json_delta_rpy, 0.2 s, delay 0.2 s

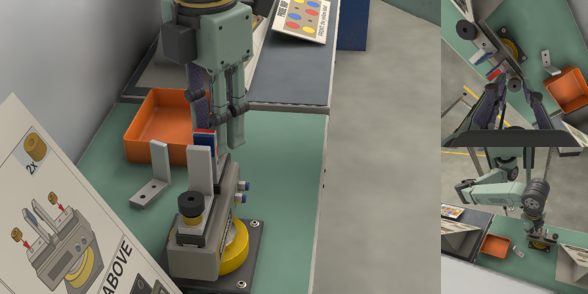R 664 174 135, 0 0 -100, 65 -76 0, 32. Camera 638 784 523, 3 -83 -56, -100 0 -5

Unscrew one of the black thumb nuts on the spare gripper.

{"arm": {"position": {"x": 0.2, "y": -0.4, "z": 0.0}, "rotation": {"roll": -0.1, "pitch": 0.0, "yaw": -23.2}}}
